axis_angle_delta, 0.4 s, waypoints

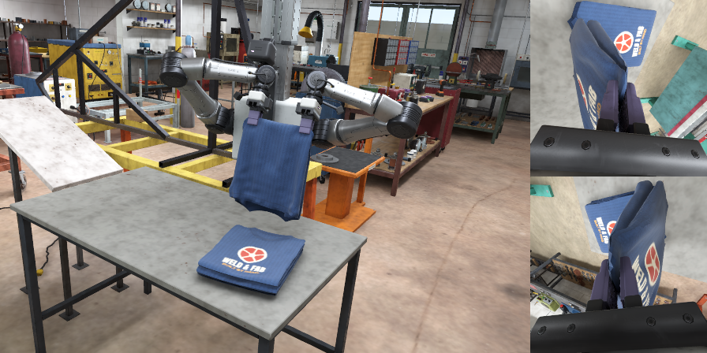R 307 8 446, 42 -5 -91, -90 11 -42, 8. L 332 204 445, 42 -5 -91, 90 -11 42, 6. Base. Camera 1757 450 762, -91 -24 -32, -28 96 7

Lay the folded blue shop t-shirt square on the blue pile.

right position: 0.0 0.0 0.0; rotation: -0.39 0.02 0.92 0.2; gripper: 0.5
left position: 0.0 0.0 0.0; rotation: -0.78 -0.57 -0.27 0.1; gripper: 0.5
base: 0.0 0.0 2.9
